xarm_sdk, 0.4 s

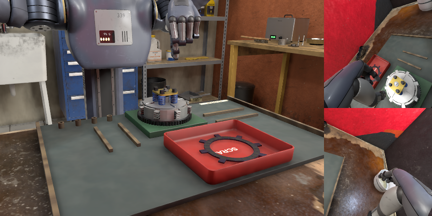R 461 -346 297, 0 0 -100, 92 -39 0, 96, tips 15 -12 123, 21 106 124, 4 106 125, -13 107 122, -28 104 102. L 444 70 186, 1 0 -100, -94 35 -1, 15, tips 15 -26 125, 15 -68 125, 7 -44 74, -10 -39 64, -21 -39 58. Camera 1060 -233 268, -87 38 -31, 40 92 2
right.set_servo_cartesian([460.7, -345.9, 297.1, 179.9, -0.1, 67.3])
right.set_gripper_position(850)
right.move_thumb(15.0, -12.0, 123.1)
right.move_index(21.1, 105.6, 124.2)
right.move_middle(4.0, 106.3, 125.3)
right.move_ring(-12.5, 106.7, 121.6)
right.move_little(-28.1, 104.4, 102.2)
left.set_servo_cartesian([444.1, 69.9, 185.9, -179.5, 0.1, -110.4])
left.set_gripper_position(135)
left.move_thumb(14.9, -25.6, 124.8)
left.move_index(14.9, -67.9, 125.3)
left.move_middle(6.7, -43.8, 74.0)
left.move_ring(-9.5, -39.2, 64.3)
left.move_little(-20.8, -38.9, 57.9)

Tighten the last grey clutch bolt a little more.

right.set_servo_cartesian([461.0, -345.7, 296.7, 179.9, -0.1, 67.3])
left.set_servo_cartesian([428.9, 76.4, 211.5, -179.8, 0.1, -110.5])
left.set_gripper_position(219)
left.move_thumb(14.7, -19.0, 124.8)
left.move_index(14.6, -73.9, 125.3)
left.move_middle(6.6, -43.9, 73.9)
left.move_ring(-9.6, -39.5, 65.3)
left.move_little(-20.8, -39.1, 59.5)
